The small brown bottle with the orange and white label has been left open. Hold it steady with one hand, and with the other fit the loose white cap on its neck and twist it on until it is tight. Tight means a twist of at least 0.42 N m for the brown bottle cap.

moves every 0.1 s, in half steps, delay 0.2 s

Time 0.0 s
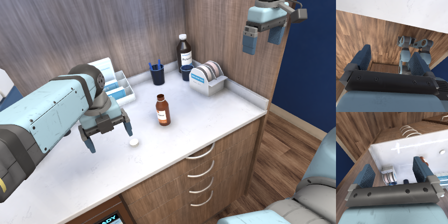C538 R563560391500600500412500453094e655530427 L449593343500600500588500547094e443535243

hold
R507508495497498500500 L501504496503500500500
R515522489493494499500 L502510489506498500500
R528542477484488497500 L504522480510496501500
R544564464475482495500 L506532471516496500500
R556580456469478497500e538568530 L510538464521494500500
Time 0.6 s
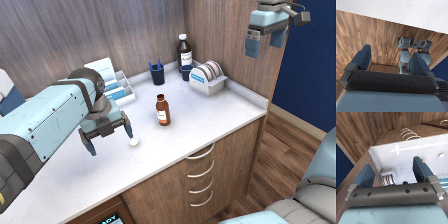C538 R565564389501600496414498450094e656532428 L449594341500600503588499548094e443537241

R566590448461476496500e545582531 L510540461521492500500
R564590444460478497500e543586526 L507538464521492500500
R556582448462480499500e537584521 L508534472518494500500
R550578448462484499500e533586517 L507534477516494500500e508706488
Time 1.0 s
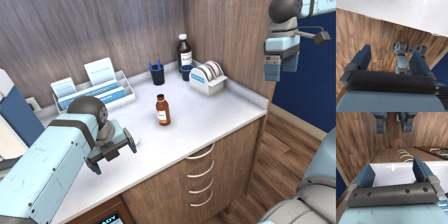C538 R579582379507596471423487438094e664547435 L451603333499598519585491552094e440559227

R545584441453488499500e532600515 L505538475517492499500e529690493
R540590432445492503500e533616510 L505544473520490498500e550670485
R518584423438502508500 L502548476521486500500
R487574420433514511500 L499554483521482500500
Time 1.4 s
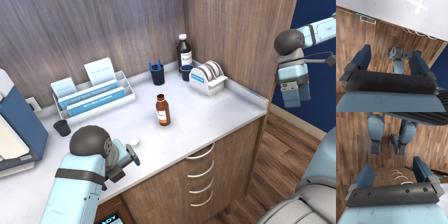C538 R589601366511581442430465437094e672567439 L453611327498594533582482554094e442604222

R444558431433530511500e498634490 L495558503517482499500
R408540448436544511500e483624483 L492556525510480498500
R381524469443554509500e471616478 L491550545503482497500
R364512489448560505500e464606474 L489540559498484496500e474496543
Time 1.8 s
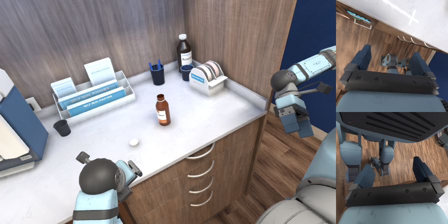C538 R583615350494543410427436474094e675596438 L453623326494588546574473561094e456631218

R357504510454562505500e458592472 L488532566494486495500e461492564
R356500529459564505500e454580471 L490526570490488494500e455484574
R357500544463564500500 L491520572487490494500e457482584
R362500556464566498500 L490516573485490495500e467496593
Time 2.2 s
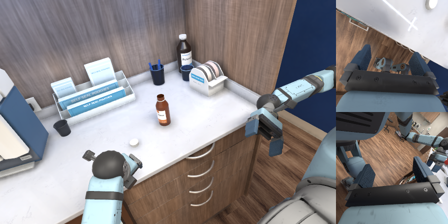C538 R553618348453507412432434532094e667620433 L450632340491590543565473571094e451630226

R366502570466568500500 L490514573485490495500
R373506581467568498500 L492510574484492494500
R381510593467570495500 L493506576484492494500
R390516601466574494500 L494504574483492496500e492504604
